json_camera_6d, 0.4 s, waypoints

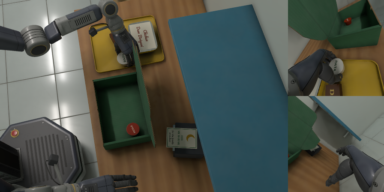R -84 265 970, 42 24 88, 89 -32 -33, 96, tips 15 -12 123, 21 106 124, 4 106 125, -13 107 122, -28 104 102. L -87 -161 1379, -8 43 90, -69 -67 26, 50, tips 15 -18 124, 21 -83 126, 4 -81 125, -12 -77 122, -27 -79 109. Base. Camera 1258, -1 -36 -93
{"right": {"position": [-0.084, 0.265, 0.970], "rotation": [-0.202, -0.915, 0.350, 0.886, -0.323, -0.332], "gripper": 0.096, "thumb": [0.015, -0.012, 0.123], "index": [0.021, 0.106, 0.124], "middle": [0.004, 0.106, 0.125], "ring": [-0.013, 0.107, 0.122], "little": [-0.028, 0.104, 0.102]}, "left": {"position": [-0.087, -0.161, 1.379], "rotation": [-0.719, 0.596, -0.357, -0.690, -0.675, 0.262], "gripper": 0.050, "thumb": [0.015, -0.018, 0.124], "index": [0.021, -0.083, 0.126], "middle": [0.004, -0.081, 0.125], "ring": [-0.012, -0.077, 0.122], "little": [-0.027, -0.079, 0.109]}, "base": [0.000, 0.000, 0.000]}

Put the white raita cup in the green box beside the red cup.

{"right": {"position": [-0.084, 0.266, 0.970], "rotation": [-0.202, -0.915, 0.349, 0.886, -0.323, -0.332], "gripper": 0.096, "thumb": [0.015, -0.012, 0.123], "index": [0.021, 0.106, 0.124], "middle": [0.004, 0.106, 0.125], "ring": [-0.013, 0.107, 0.122], "little": [-0.028, 0.104, 0.102]}, "left": {"position": [-0.130, -0.151, 1.288], "rotation": [-0.415, 0.823, -0.389, -0.909, -0.353, 0.224], "gripper": 0.035, "thumb": [0.015, -0.026, 0.123], "index": [0.021, -0.079, 0.126], "middle": [0.004, -0.076, 0.124], "ring": [-0.012, -0.077, 0.122], "little": [-0.027, -0.079, 0.109]}, "base": [0.000, 0.000, 0.000]}
